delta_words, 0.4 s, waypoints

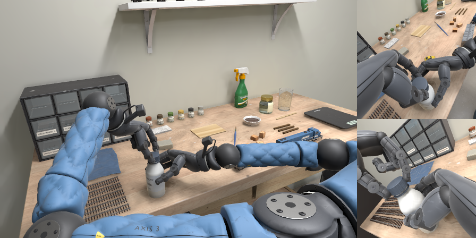R -92 430 609, -82 34 -47, -50 -1 87, 45, tips 18 11 124, 26 73 124, 6 73 124, -15 73 120. L -96 365 608, 33 94 -10, -14 -6 -99, 16, tips 23 -23 124, 25 -66 124, 6 -45 64, -14 -42 57. Camera 498, -2 39 92, 100 5 0

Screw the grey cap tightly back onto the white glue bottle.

R down 4 near 1 ccw 1 close 14t500540490i499481495m500489498r500497500 L right 0 cw 3 close 15t498460483i497538480m500500500r500500500
